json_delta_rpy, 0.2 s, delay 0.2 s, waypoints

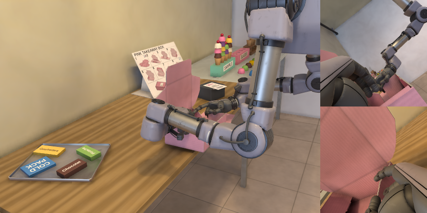R 353 -99 850, 0 98 -22, 100 -2 -9, 17, tips 24 44 94, 27 113 120, 5 41 64, -11 38 58, -27 36 54. L 342 106 889, -3 -66 -75, 3 75 -66, 32, tips 16 -24 124, 23 -71 125, 5 -71 125, -13 -72 122, -33 -73 109. Base. Camera -138 1013 1387, 52 -77 -37, -84 -53 -6

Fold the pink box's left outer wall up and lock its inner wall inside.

{"right": {"position": {"x": -2.6, "y": -2.1, "z": -4.8}, "rotation": {"roll": 0.2, "pitch": 1.8, "yaw": 0.3}, "thumb": {"thumb_x": 0.1, "thumb_y": -0.3, "thumb_z": 0.2}, "index": {"index_x": -0.2, "index_y": -2.8, "index_z": 1.2}, "middle": {"middle_x": 0.0, "middle_y": 0.0, "middle_z": -0.5}, "ring": {"ring_x": 0.3, "ring_y": 0.1, "ring_z": -0.1}, "little": {"little_x": -0.5, "little_y": -0.1, "little_z": -0.1}}, "left": {"position": {"x": 3.5, "y": -2.9, "z": -12.9}, "rotation": {"roll": -0.5, "pitch": -0.3, "yaw": 0.0}, "grip": 0.18, "thumb": {"thumb_x": -3.0, "thumb_y": -8.0, "thumb_z": -1.0}, "index": {"index_x": 0.0, "index_y": -0.1, "index_z": 0.0}, "middle": {"middle_x": 0.0, "middle_y": -0.1, "middle_z": 0.0}, "ring": {"ring_x": -0.4, "ring_y": -0.2, "ring_z": 0.1}, "little": {"little_x": 0.3, "little_y": 0.0, "little_z": -0.2}}, "base": {"forward": 0.1, "left": -0.2, "turn_left": 0.0}}
